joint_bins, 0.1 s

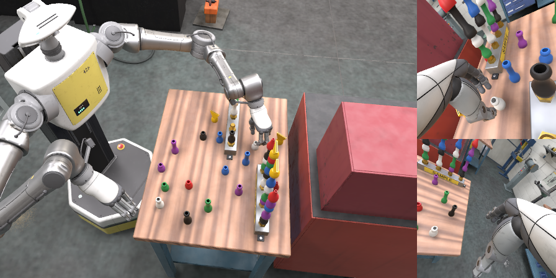R joints 51 79 -16 122 -104 94 -132, 511 -299 263, 0 0 -100, 100 0 0, 104, tips 9 -10 133, 25 112 135, 7 113 135, -11 113 131. L joints 56 52 -47 91 67 -62 13, 758 248 76, -1 0 -100, -84 54 1, 41, tips 14 -22 134, 26 -79 135, 6 -79 135, -11 -44 71. Torso joints 658. Base. Camera 943 -506 1196, -26 48 -83, 88 48 0

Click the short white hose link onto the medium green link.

128 128 128 128 128 128 128 255 128 128 128 128 128 128 128 128 128 128 128 128 128 127 128 127 128 128 128 101 128 128 128 128 128 128 128 128 128 128 128 128 128 128 128 128
